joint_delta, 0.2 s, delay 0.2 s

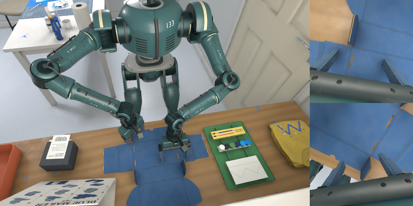R joints 95 41 -121 111 85 -56 32, 400 -149 793, 1 11 -99, 62 -78 -8, 85. L joints 63 14 -86 82 45 -76 70, 521 13 757, 35 -1 -94, -2 -100 0, 109. Torso joints 356. Base. Camera 824 -136 1576, -61 11 -79, 19 98 0

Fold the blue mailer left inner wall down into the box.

R496503468519447473049499 L492483490465498505495501 B500500500
